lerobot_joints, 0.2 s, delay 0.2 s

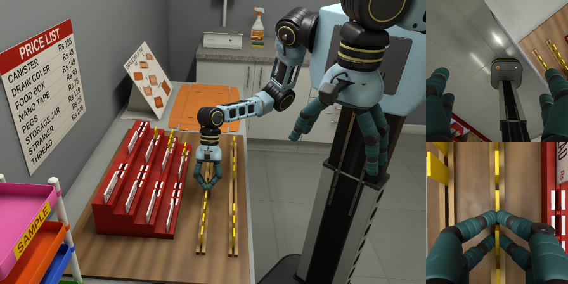R joints -20 12 15 112 34 -79 40, 373 -300 77, 30 25 -92, 64 -77 0, 0, tips 19 -6 130, 19 6 130, -19 8 131, -19 -8 131. L joints 118 25 -104 70 -66 97 -46, 539 134 491, 0 0 -100, 0 -100 0, 112, tips 19 66 131, 19 -66 131, -19 -66 131, -19 66 131. Torso joints 907. Base. Camera 1027 304 774, -64 -57 -51, -68 73 4
{"right_j1.pos": -20.1, "right_j2.pos": 12.1, "right_j3.pos": 14.6, "right_j4.pos": 111.5, "right_j5.pos": 33.7, "right_j6.pos": -79.0, "right_j7.pos": 40.1, "right_grip.pos": 0, "right_thumb_x.pos": 18.6, "right_thumb_y.pos": -6.1, "right_thumb_z.pos": 129.6, "right_index_x.pos": 18.6, "right_index_y.pos": 5.5, "right_index_z.pos": 129.9, "right_middle_x.pos": -18.6, "right_middle_y.pos": 8.2, "right_middle_z.pos": 130.7, "right_ring_x.pos": -18.6, "right_ring_y.pos": -7.9, "right_ring_z.pos": 130.7, "left_j1.pos": 118.3, "left_j2.pos": 24.5, "left_j3.pos": -103.8, "left_j4.pos": 70.2, "left_j5.pos": -65.5, "left_j6.pos": 97.4, "left_j7.pos": -45.9, "left_grip.pos": 100, "left_thumb_x.pos": 18.6, "left_thumb_y.pos": 66.1, "left_thumb_z.pos": 131.0, "left_index_x.pos": 18.6, "left_index_y.pos": -66.1, "left_index_z.pos": 131.1, "left_middle_x.pos": -18.6, "left_middle_y.pos": -66.1, "left_middle_z.pos": 131.0, "left_ring_x.pos": -18.6, "left_ring_y.pos": 66.1, "left_ring_z.pos": 131.0, "t1.pos": 906.6, "forward.pos": 0.0, "left.pos": 0.0, "turn_left.pos": 0.0}

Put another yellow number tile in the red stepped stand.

{"right_j1.pos": -18.7, "right_j2.pos": 17.7, "right_j3.pos": 23.6, "right_j4.pos": 116.2, "right_j5.pos": 42.0, "right_j6.pos": -89.2, "right_j7.pos": 39.8, "right_grip.pos": 0, "right_thumb_x.pos": 18.6, "right_thumb_y.pos": -2.8, "right_thumb_z.pos": 126.7, "right_index_x.pos": 18.6, "right_index_y.pos": -1.3, "right_index_z.pos": 124.6, "right_middle_x.pos": -18.6, "right_middle_y.pos": -3.0, "right_middle_z.pos": 125.0, "right_ring_x.pos": -18.6, "right_ring_y.pos": 3.3, "right_ring_z.pos": 125.0, "left_j1.pos": 118.3, "left_j2.pos": 24.4, "left_j3.pos": -103.8, "left_j4.pos": 70.1, "left_j5.pos": -65.5, "left_j6.pos": 97.4, "left_j7.pos": -45.9, "left_grip.pos": 100, "left_thumb_x.pos": 18.6, "left_thumb_y.pos": 66.1, "left_thumb_z.pos": 131.0, "left_index_x.pos": 18.6, "left_index_y.pos": -66.1, "left_index_z.pos": 131.1, "left_middle_x.pos": -18.6, "left_middle_y.pos": -66.1, "left_middle_z.pos": 131.0, "left_ring_x.pos": -18.6, "left_ring_y.pos": 66.1, "left_ring_z.pos": 131.0, "t1.pos": 906.7, "forward.pos": -0.2, "left.pos": 0.0, "turn_left.pos": 0.0}
